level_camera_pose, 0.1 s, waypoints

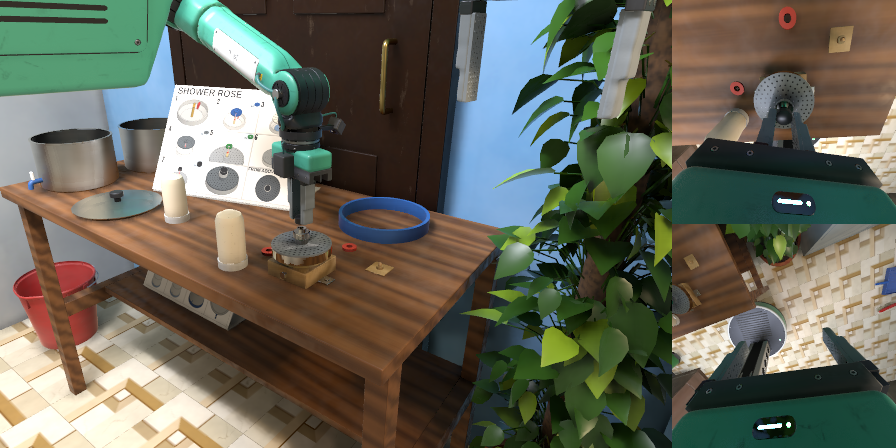R 166 49 394, 1 100 0, 70 -1 -71, 110. L -57 301 741, -1 100 0, 64 1 -77, 23. Camera 1167, 1 39 92, 100 -1 0
R541512349501600500570499429110 L486575435499600500564501423023

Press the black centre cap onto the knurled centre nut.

L486576435499600500564500423000
